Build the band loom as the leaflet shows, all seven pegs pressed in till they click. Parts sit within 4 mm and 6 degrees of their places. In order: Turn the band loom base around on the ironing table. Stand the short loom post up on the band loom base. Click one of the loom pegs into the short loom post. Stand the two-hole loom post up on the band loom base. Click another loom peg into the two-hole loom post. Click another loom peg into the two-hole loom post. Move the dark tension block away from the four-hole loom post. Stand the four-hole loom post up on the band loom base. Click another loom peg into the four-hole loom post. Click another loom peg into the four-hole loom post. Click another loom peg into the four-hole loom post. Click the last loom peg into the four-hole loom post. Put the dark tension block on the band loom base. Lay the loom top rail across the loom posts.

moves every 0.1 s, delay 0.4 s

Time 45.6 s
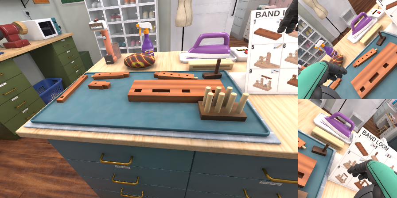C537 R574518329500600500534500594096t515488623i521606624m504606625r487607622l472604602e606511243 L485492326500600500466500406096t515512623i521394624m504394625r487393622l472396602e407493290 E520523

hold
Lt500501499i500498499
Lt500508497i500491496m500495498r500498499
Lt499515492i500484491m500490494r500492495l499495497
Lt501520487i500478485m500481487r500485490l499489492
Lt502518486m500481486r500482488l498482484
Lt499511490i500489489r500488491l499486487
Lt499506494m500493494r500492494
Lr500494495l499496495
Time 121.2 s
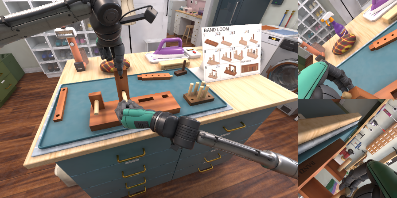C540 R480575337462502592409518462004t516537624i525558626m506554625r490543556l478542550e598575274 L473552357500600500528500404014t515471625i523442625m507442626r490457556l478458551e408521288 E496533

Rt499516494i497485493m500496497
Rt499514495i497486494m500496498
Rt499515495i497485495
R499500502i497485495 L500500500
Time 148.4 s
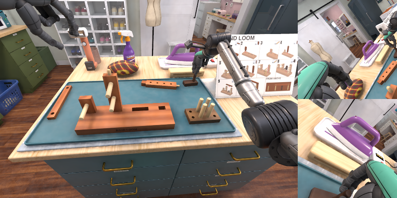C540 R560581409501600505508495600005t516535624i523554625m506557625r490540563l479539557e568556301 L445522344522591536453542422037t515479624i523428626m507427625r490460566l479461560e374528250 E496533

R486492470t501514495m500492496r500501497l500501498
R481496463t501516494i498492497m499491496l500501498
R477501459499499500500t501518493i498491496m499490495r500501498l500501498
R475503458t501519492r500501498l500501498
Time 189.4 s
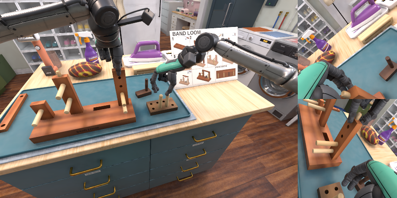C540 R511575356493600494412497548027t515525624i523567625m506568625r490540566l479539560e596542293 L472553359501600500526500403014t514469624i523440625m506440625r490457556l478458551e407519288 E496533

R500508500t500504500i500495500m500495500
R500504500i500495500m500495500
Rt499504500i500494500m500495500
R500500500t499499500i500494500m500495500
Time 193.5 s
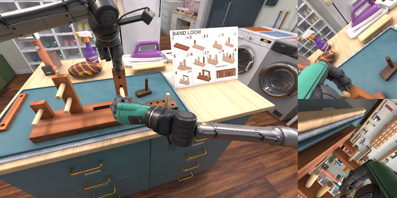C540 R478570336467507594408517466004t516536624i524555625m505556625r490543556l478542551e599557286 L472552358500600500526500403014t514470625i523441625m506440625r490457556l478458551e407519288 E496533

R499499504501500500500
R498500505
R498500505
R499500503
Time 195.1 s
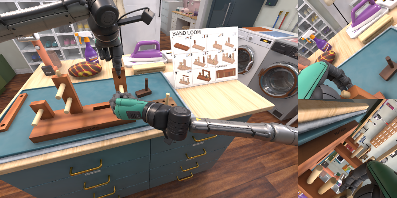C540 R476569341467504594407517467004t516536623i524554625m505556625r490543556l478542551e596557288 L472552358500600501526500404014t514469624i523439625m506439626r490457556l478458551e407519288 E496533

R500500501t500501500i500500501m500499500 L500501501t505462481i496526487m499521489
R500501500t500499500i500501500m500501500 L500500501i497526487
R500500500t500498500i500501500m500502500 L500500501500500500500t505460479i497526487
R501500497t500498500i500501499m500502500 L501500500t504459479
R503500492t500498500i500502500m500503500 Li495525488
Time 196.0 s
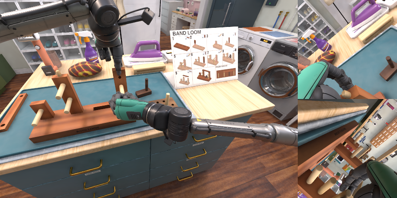C540 R477569340467504594407517467010t515532624i524556625m505559625r490543556l478542551e597557288 L472553358500600500527500404013t515469624i524441625m510440625r490457556l478458551e407519288 E496533

R511498500r500500504
R508498501499502500500m500501500r500500502l500500502 Lt506459479m495520490
R504498501r500500502
hold
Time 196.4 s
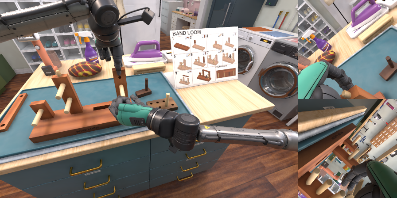C540 R480569335469505595406517469030t515524624i524569625m506569625r490541561l478540555e600558285 L472552358500600500527500404013t515469624i524441625m510440625r490457556l478458551e407519288 E496533

Rr500500502l501500502
Rr500499501
hold
R501500501l500499501
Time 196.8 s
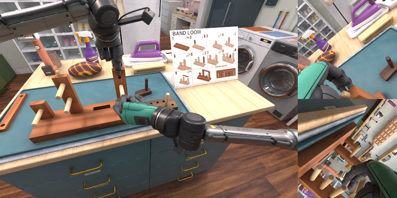C540 R483568335471507596406517471031t515524624i524570625m506570626r490541565l478540557e602556283 L472552358500600500526500404013t514469624i524441625m503441625r490457556l478458551e407519288 E496533

R501500503501499500500
R501500505
R500500506
R499500506 L500501499
R499500506 L501501497
R499500508 L502502496
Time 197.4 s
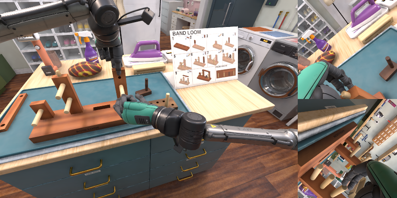C540 R484568336471506595406517470031t515524624i524570625m506570626r490540566l479539560e602556283 L472552358500600500526500403013t514469624i524441625m503441625r490457556l478458551e407519288 E496533

R500499511 L502502496
R500499511m500507504 L502503496
R500500511m501509505 L502503495t505460480i495527487m502521489
Rm501511506
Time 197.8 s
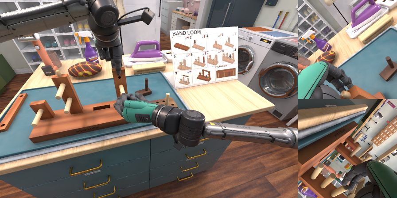C540 R483568337470506595406517469029t515524624i524570625m506567623r490540566l478539560e602556284 L472552358500600501526500404013t514469624i524440625m502440625r490457556l478458551e407519288 E496533

Rm501513507
R501501510m501515508
Rm501516508 Lt503461480m495520489
R501501509m500516508
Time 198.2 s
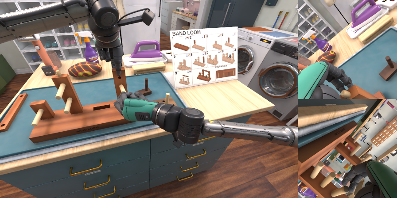C540 R483568339469506595407517469027t515524624i524570625m506563621r490540566l478539560e602555284 L472552358500600501527501404013t515468624i524439626m504440626r490457556l478458551e406519288 E496533

R501501505500502499500m500517508 L502502500
R501500501m500517507 L501501503
R501500499m500513505 L501500503
R502500498499501500500m500510503
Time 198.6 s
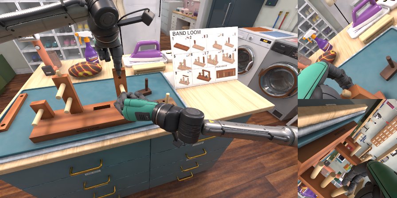C540 R483568339469506595407517468028t515524624i524570625m506565622r490540566l478539560e602555284 L472552358500600502527501404013t516468624i525439626m510439626r490457556l478458551e406519288 E496533

R505500497496501499500m500504501
R508499495492501498500m500494497
R513499496487501497500m500489496 Lt505459480i495525487
R517498501482501496500m500489496
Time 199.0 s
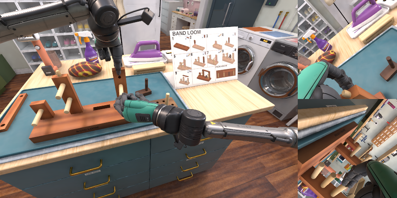C540 R484568337470506595406517469035t515524624i524570625m506578629r490540566l478539560e602555283 L472552359500600500527500404013t515468624i525440625m510440625r490457556l478458551e407519288 E496533

R519499507478501495500
R519499512476501494500
R518498514475501494500
R517498515475502494500
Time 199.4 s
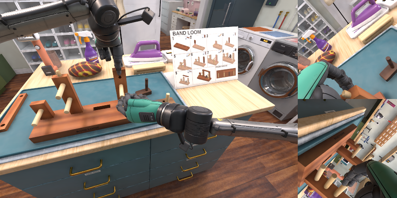C540 R487569336471518594406516469034t515524624i524570625m506577628r490540566l478539560e605550283 L472552359500600500527500404013t515469624i524441625m510440625r490457556l478458551e407519288 E496533

R517499516475502495500e493475505
R517500516474502495500e489486509 Lt507458479m495520489
R517499516474502494500e487494512
R516500516474501494500
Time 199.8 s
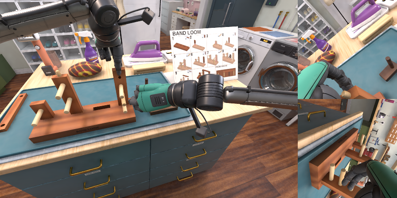C540 R496569340476550583407513465031t515524624i524570625m506570626r490540566l478539560e608533282 L472552359500600500526500404013t514469624i523441625m510441625r490457556l478458551e407519288 E496533

R517500516474501495500
R517500517474502495500
R517501518475502494500
R516503518475502494500
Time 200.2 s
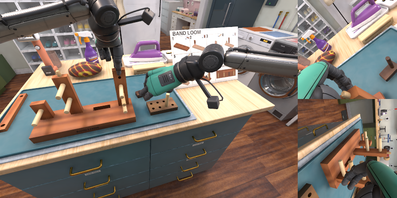C540 R504570347484579559407508465031t515524624i524570625m506570626r490540566l478539560e604526286 L472553359500600500526500404013t514469624i522441625m507441625r490457556l478458551e407519288 E496533

R515504517477502495500e469501519
R514505515481501495500e469501517
R511504511486501496500e474502513
R507504507490501497500e480502509
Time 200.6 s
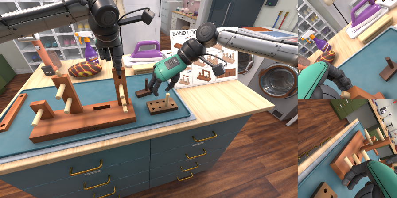C540 R512571353492597525407501464031t515524624i524570625m506570626r490540566l478539560e595526293 L472553359500600500526500404013t514469624i522441625m506441625r490457556l478458551e407519288 E496533

R504502504495501498500
hold
R500500500500500500500
R500500500
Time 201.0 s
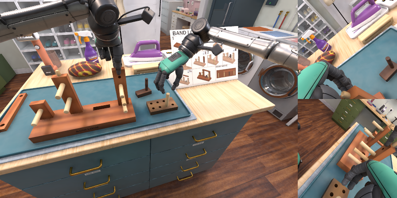C540 R518573358498600495406497466031t515524624i524570625m506570626r490540566l478539560e582527300 L472552358500600500526500403013t514469624i522441625m506441625r490457556l478458551e407519287 E496533

hold
hold
R500503500i499499501m500497500
R500507500t500503501i499496501m500494500
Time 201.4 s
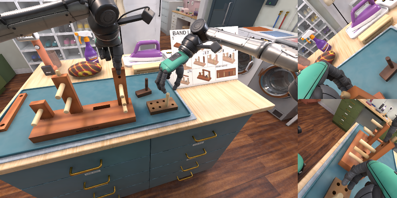C540 R519573359500600491406497467031t515524624i524570625m506570626r490540566l478539560e579527302 L472552358500600500526500403013t514469624i522441625m506441625r490457556l478458551e407519287 E496533

R500511500499501500500
R500513499t500504500i500494499m500494499
R500513499t500506500i500493500m500494500
R500511500t500506500i500494500m500494500
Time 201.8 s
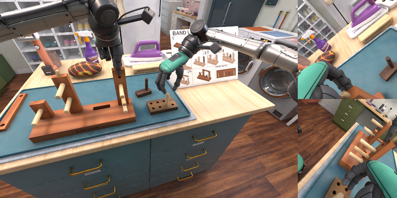C540 R519574359500600491406497467030t515524624i524569625m506569626r490540566l478539560e579528302 L472552358500600500526500403013t514469624i522441625m506441625r490457556l478458551e407519288 E496533

R500507500i500495500m500495500
R500504500t500505500i500493500m500494500
Rt499505500m500494500
Rt499501500i500494500m500495500
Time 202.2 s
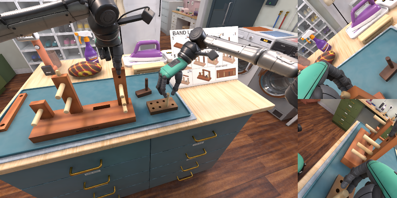C540 R519580358500599490405496468017t515529625i524562626m506561625r490540566l478539560e579530302 L472552358500600500526500403013t514469624i522441625m506441625r490457556l478458551e407519288 E496533

Rt500509497i499496498m500497498l500500499
Rt502518493i498493496m499494495r500500497l501500497
Rt503526490i498491495m499492494
Rt503523491m499490495r500500497
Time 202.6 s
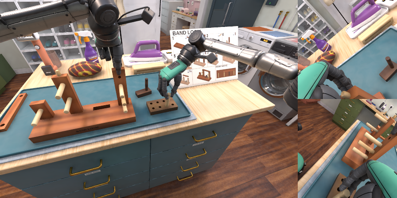C540 R519581359500599490405496468008t515532625i524557626m506555626r490540566l478539560e579531302 L472552359500600500526500403013t514469624i522441625m506441625r490457556l478458551e407519288 E496533

R500498500i497488495m499489495r500500497l501501497
R500495500i497487495r500500497
R499491499501500500500
R498488497503500501500i497486494r500500497l500500498
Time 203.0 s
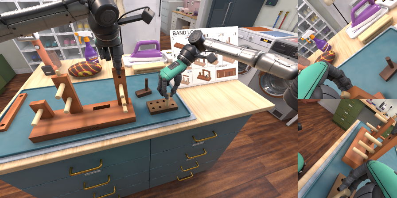C540 R519582359500599490405496468005t515536624i524557626m506556625r490540563l479539557e579531302 L472552358500600500526500403013t514469624i522441625m506441625r490457556l478458551e407519287 E496533

R494485494507499502500
R490484491512499503500t502519493i496485494m501496498r500501497l500500498e520488490
R485485487519498504500
R481486483523498505500
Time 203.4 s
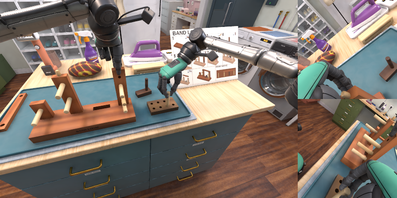C540 R519579358499600491405497468002t516537623i525558626m505552624r490540560l479540555e579531302 L472552358500600500526500403013t514469624i522441625m506441625r490457556l478458551e407519287 E496533

R479487481525498507500t500519493i496483493r499501499l500501499
R478488480527498507500
R478490480527498507500e524495481
R478491481526497507500r500501499l500501499e518494484
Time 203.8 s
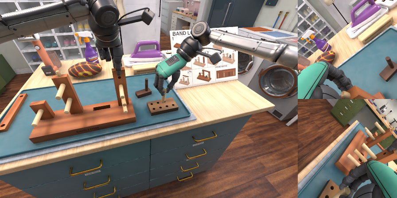C540 R513573355495599513406500465002t517537623i525558626m506551624r491540558l479540552e588527298 L472553359501600500526500403013t514469624i522441625m506441625r490457556l478458551e407519288 E496533

R477492482526497507500
R477492482527497507500
R479494482526498506500i495483493m500496498r500502499
R479494483525498506500e504510498
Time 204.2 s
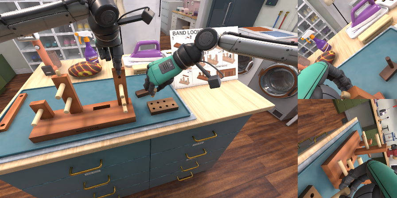C540 R503567348484585551407505463002t516537624i526558626m506551624r490541557l478541552e600524289 L472552359501600500526500403013t514469624i522441625m506441625r490457556l478458551e407519288 E496533

R478495485525497506500e501530503
R477496487525497507500e497546505
R477497491524498507500e493547506
R479498495523499506500
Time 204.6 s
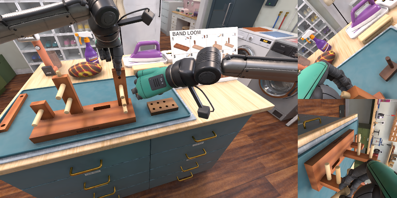C540 R493564342475557578408511463002t516537624i526558626m506551624r490543556l478542551e604524285 L472553359500600500526500403013t514469624i522441625m506441625r490457556l478458551e407519288 E496533

R483499497518499504500i494482492
R488499499513499503500
R493500500508500502500
Ri496483493m500497498
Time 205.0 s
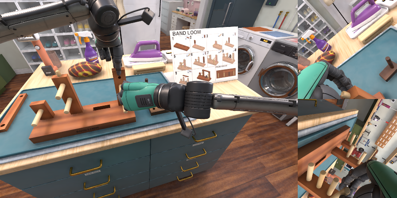C540 R483561337468524592408515464002t516537624i526558626m506551624r490543555l478542551e603539287 L472552359500600500526500403013t514469624i522441625m506441625r490457556l478458551e407519288 E496533

R499500500501500500500
hold
hold
R500499502500499500500i495481492m500498499
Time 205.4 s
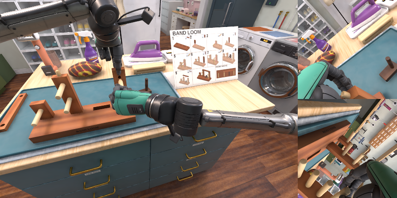C540 R478560336467507594408517466002t517537624i524559626m506551624r490543555l478542551e599550288 L472552359500600500526500403013t514469624i522441625m506441625r490457556l478458551e407519288 E496533

R500498504
R500498504i496483493
R500498503
R499499503
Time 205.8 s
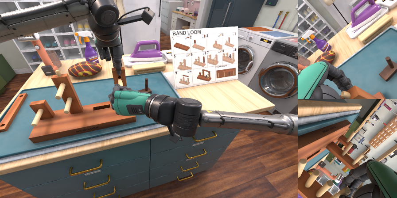C540 R478560336466507594408517466002t516537624i525559626m506551624r490543555l478542551e599551288 L472552359500600500526500403013t514469624i522441625m506441625r490457556l478458551e407519288 E496533

R499500504t500518493i496480492
R498500505
R498499505 Lt506459480i497524488
R499499503
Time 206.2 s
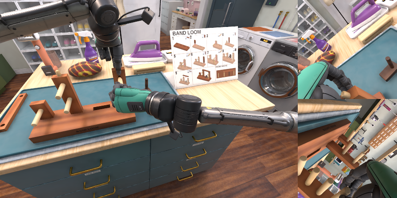C540 R478559338466507594408517465002t516538624i524559626m505551624r490543555l478542551e599550289 L472552359500600500526500403013t514469624i522441625m506441625r490457556l478458551e407519288 E496533

hold
Ri494481491 Lt506459479i495522489
hold
hold
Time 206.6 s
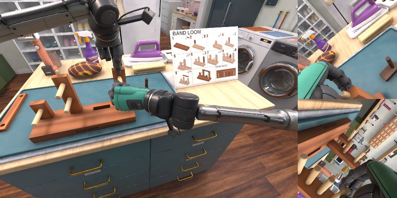C540 R477559340466507594408517465002t515538624i526557626m506552624r490543555l478542551e598549289 L472552359500600500526500404013t514469624i524441625m506441625r490457556l478458551e407519288 E496533

R500500503 L501501499
R500500505 L501501498
R500500507500500500500
R500499509 L501502497
R499499508500500500500t502518493i494482492m501498500
R499499508 L502502497t506460480i494524488
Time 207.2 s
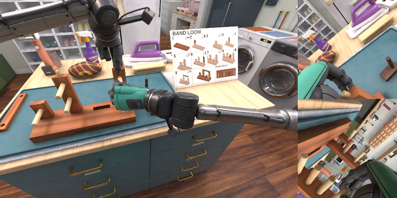C540 R477559340466507594408517465002t515537624i526557626m506552624r490543555l478542551e598549290 L472552359500600500527500404013t514469624i525441625m507440625r490457556l478458551e407519288 E496533

R500500508 L502502497
Ri498481493m500501501
hold
L502502497
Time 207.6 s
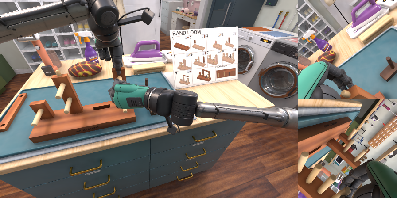C540 R477559341465507593408517464002t516537624i524559626m506551623r490543555l478542551e598549290 L472552358500600501527501404013t515468624i525440625m507439626r490457556l478458551e407519288 E496533

R500500506t500514495i497483494
R500500503t500504499i498494498m500499500 L501502499
R500500500t500499501i499500500m500500499 L501502501m498522488
Rt500498500i500501499m500501499 L501501501
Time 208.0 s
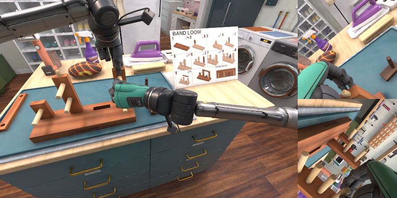C540 R477559342465507593408517464003t517538624i524560626m506551624r490543555l478542551e598549290 L472552358500600501527501404013t515468624i527440625m507439626r490457556l478458551e407519288 E496533

R500500500t500498500i499502500m500502500
R501499496t500498499i499502499m500503500 Lt506459480
R503499491t500494500i499505500m500509501r500499501l500499501
R505500487t500489500i500509499m500517501r500499502
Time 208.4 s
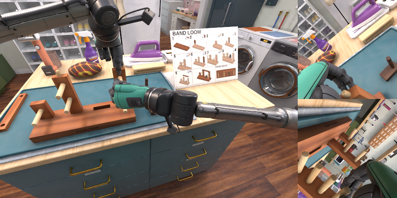C540 R477559341465507594408517465005t516536624i523561627m506551623r490543555l478542551e598549290 L472552359500600501527500404013t515469624i527441625m507440625r490457556l478458551e407519288 E496533

R507500486t499491501i501507500m501515502r500498506l501498505
R509500489500502500500r500499504l501499504
R511500494500504500500i501500500r500498507
R511499499500504500500r500499505l501498503 Lt507459479m497521489
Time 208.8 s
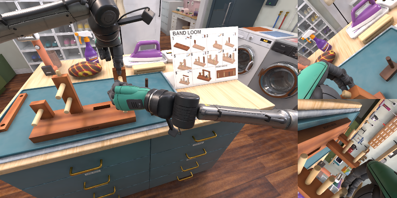C540 R478559339465507594408517465014t516532624i522565626m506557623r490543556l478541551e598549289 L472552359500600500527500404013t516469624i527441625m508440625r490457556l478458551e407519288 E496533

R509499502r500499505l501499503
R505500502500501500500r500500502
Rm500501500
R500500500l500500501
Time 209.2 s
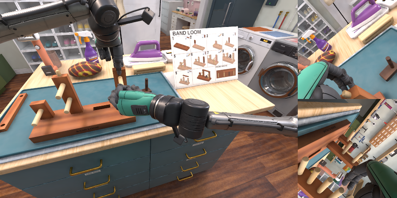C540 R482559335469507595407517468030t515524625i523570626m507569625r490540562l479540555e602550286 L472552359500600500527500404013t516469624i527441625m508441625r490457556l478458551e407519288 E496533

Rl500500501
hold
R500501502500501501500
R500501503
R500501504500501501500 Li492524488m498520490
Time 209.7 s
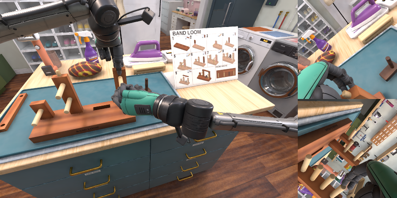C540 R484559336470507595406517469031t515524625i523570626m507570625r490540566l479539558e603550285 L472552359500600500526500404013t516469624i527441625m507441625r490457556l478458551e407519288 E496533

R500500505 L500502500
R500499505 L501502498
R500498506 L501502497
R500498509 L502502496i494526487m501519490
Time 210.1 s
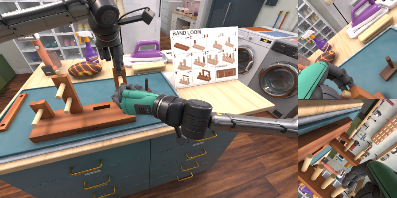C540 R484559336471506596406516470031t515524625i523570626m507570625r490540566l479539559e603551285 L472552359500600500526500404013t516469624i527441625m507441625r490457556l478458551e407519288 E496533

R500498512 L502502494
R500499513 L503502493
R500499512i501501500 L503502493t507462481i495529486m503522489
R501500511501502500500m499503502 Lt506460478i496525490m503523488
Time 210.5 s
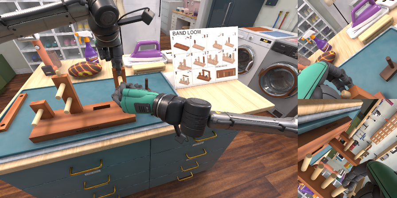C540 R483559337470507595406515470030t515524625i523569625m507569625r490540566l479539559e602551285 L472552358500600501527501404013t515468624i525440625m504440626r490457556l478458551e407520288 E496533

Ri501503501
L503503495
Ri501504502m500505503
R501500509t500498500i501506502m500508503 L503502496t503471486i497521492m496520491
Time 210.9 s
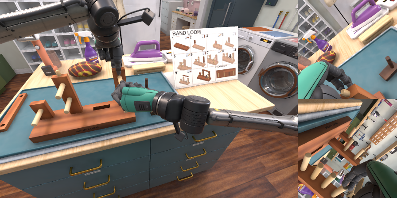C540 R483559338469507595406515468028t515524625i524568624m507568624r490540566l479539559e602550285 L472552358500600502527502404013t516466624i524437626m504438626r490457556l478458551e406520287 E496533

R501500504t500492500i501513501m499515503 L501501500t501490497i499508498m498508498
R502500499t500487500i501520500m499521502 L500500504t500501500i500499500m499500500
Ri501519499m499521501 L500500504t500501500i500498500m500499500
R500500499i500505500m500511499 L500500502t501500499i500497500m501498500
